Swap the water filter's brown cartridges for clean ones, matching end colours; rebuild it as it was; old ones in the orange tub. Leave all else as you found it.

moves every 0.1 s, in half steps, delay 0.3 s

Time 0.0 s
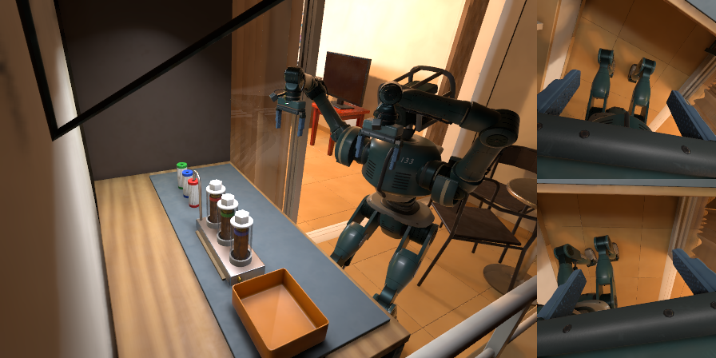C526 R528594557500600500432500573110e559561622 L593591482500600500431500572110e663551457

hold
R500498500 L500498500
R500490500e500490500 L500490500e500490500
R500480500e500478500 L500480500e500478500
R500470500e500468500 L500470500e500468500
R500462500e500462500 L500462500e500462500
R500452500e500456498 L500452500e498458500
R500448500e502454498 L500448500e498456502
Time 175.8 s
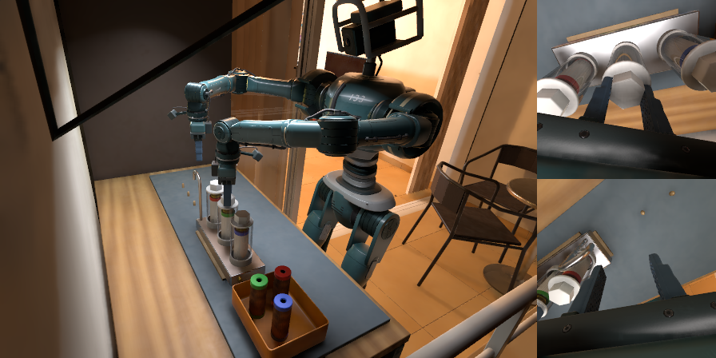C526 R448605504500600500482500598056e475552575 L480617451500600500496500400035e543549414

L500500500502610500500
L500500500502610500500
L498500500502612500500
L498500500502612500500
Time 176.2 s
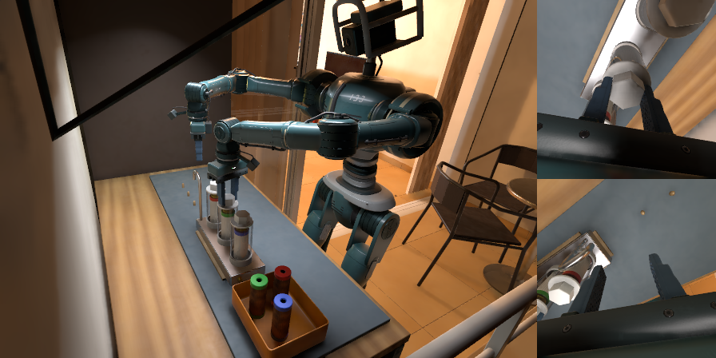C526 R448605504500600500482500598056e475552575 L480617452500600500424500435035e543551413

L498500500502610500500
L498500500502610500500
L498500500502612498500
L498500500502586498500
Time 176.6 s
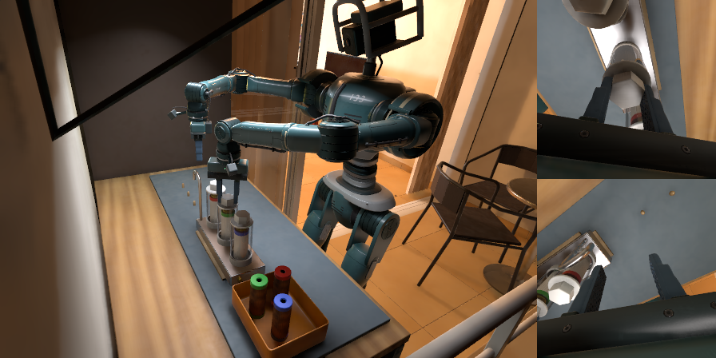C526 R448605504500600500482500598056e475552575 L480617452499600500402499521035e544553413

L498500500500546500500
hold
hold
hold
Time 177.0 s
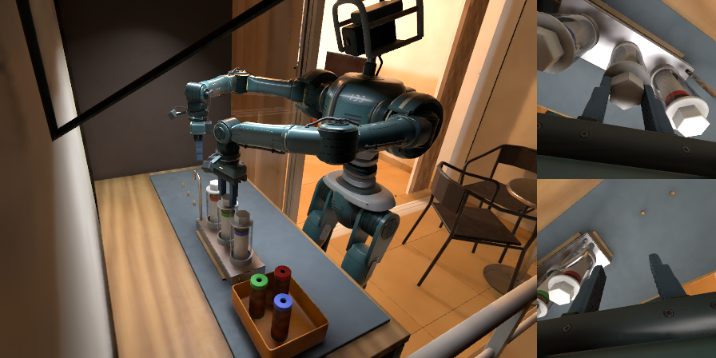C526 R448605504500600500482500598056e475552575 L480617451500600500432500573039e544553413

hold
L501500504
hold
hold
L501500504500506500517
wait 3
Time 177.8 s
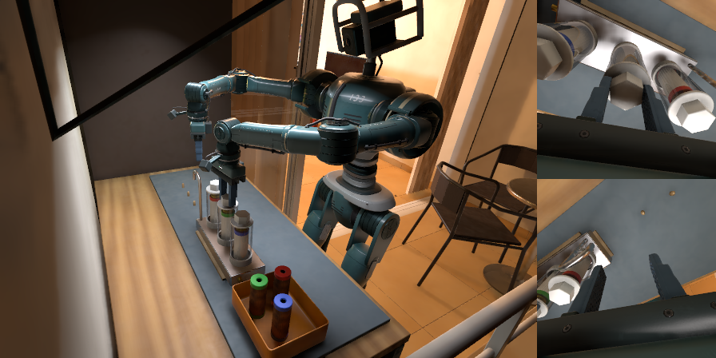C526 R448605504500600500482500598056e475552575 L480617451500600500436500577039e544553413

L502484498
L502456500
L506428501500500500540e507456495
L518410501500500500540
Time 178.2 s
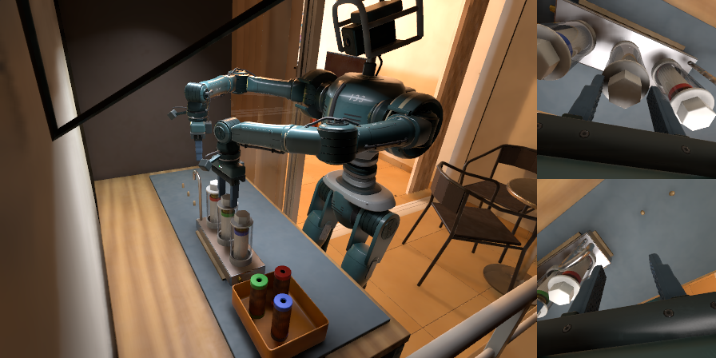C526 R448605504500600500482500598056e475552575 L480617452500600500438500579056e544553413

L541414503500500500540
L568434507502500498540
L587460510502500498534
L595482511
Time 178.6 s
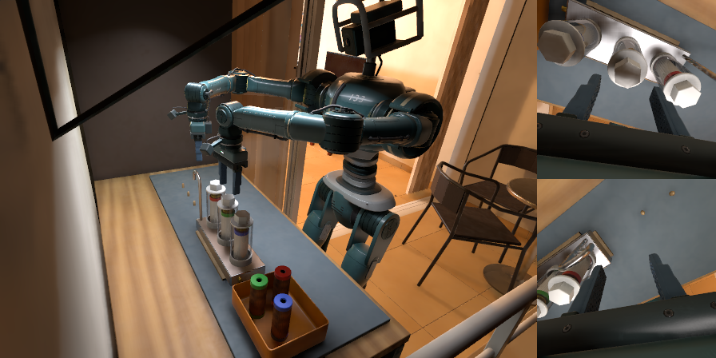C526 R448605504500600500482500598056e475552575 L483601452499600500438500579072e547543410

L591496512
L577502510
L550502506
L521502503
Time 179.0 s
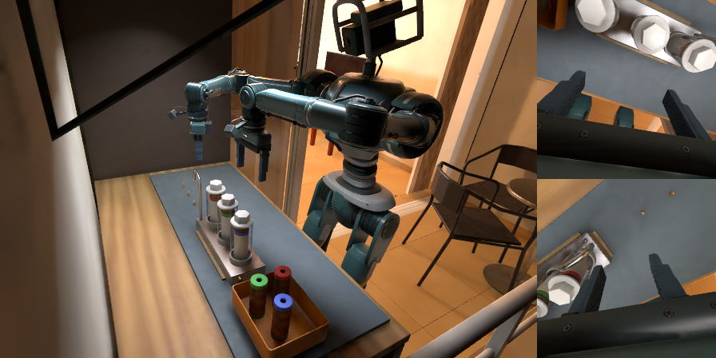C526 R448605504500600500482500598056e475552575 L498594454499600500439499579103e554540403

hold
hold
L500500500
hold
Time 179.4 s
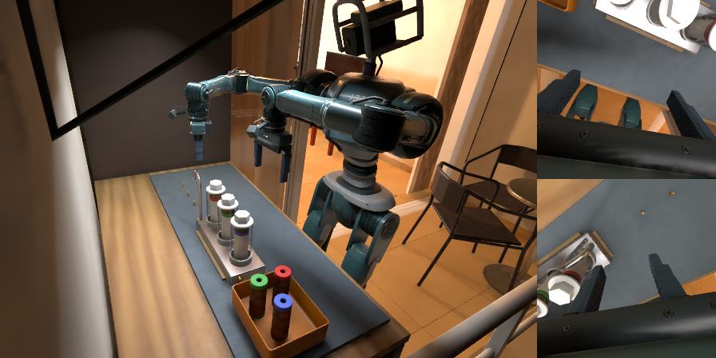C526 R448605504500600500482500598056e475552575 L510594455500600500439499579110e559539398

hold
L500500498
hold
hold
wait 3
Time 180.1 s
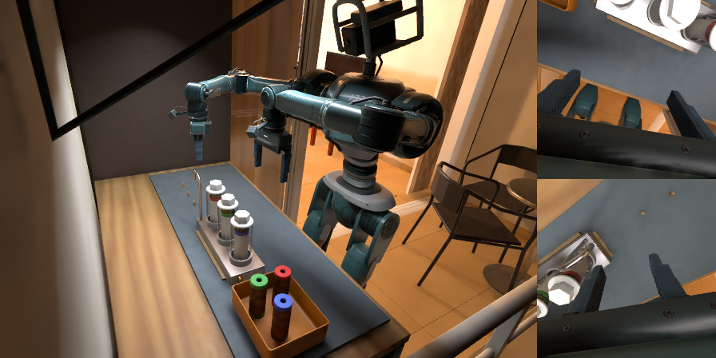C526 R448605504500600500482500598056e475552575 L510594455500600501439500579110e559539398

hold
hold
hold
hold
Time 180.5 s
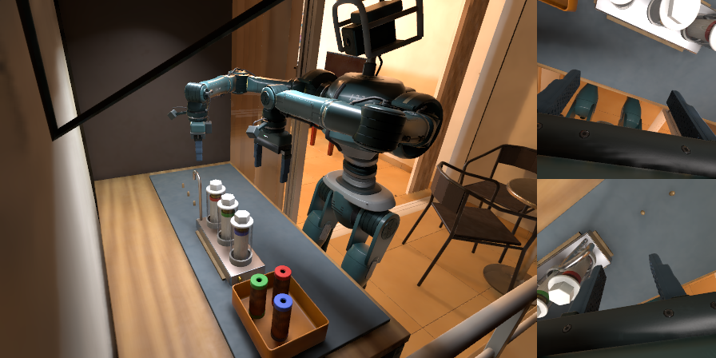C526 R448605504500600500482500598056e475552575 L510594455500600501439500579110e559539398

hold
hold
hold
hold
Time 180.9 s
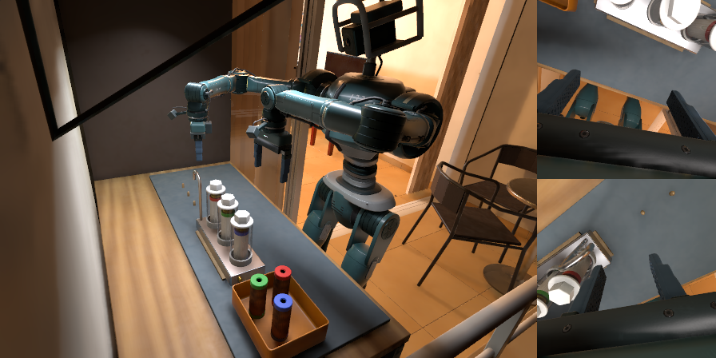C526 R448605504500600500482500598056e475552575 L510594455500600501439500579110e559539398

done
